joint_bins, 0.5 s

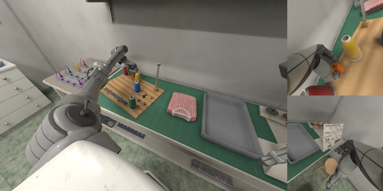R joints 133 59 -93 134 -69 102 -31, 349 -161 322, 0 0 -100, 54 -84 0, 104, tips 9 -10 133, 25 112 135, 7 113 135, -11 113 131. L joints 42 60 -10 52 83 -78 -50, 681 636 54, 0 0 -100, -83 56 0, 29, tips 15 -27 134, 26 -72 135, 7 -73 135, -11 -44 62. Torso joints 650. Base. Camera 119 54 552, 56 45 -70, 62 -78 0

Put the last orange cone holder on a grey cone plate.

128 128 128 128 128 128 128 255 128 128 128 128 128 128 128 128 128 128 128 128 149 116 114 158 110 125 179 36 128 128 128 128 128 128 128 128 128 128 127 127 128 128 128 128
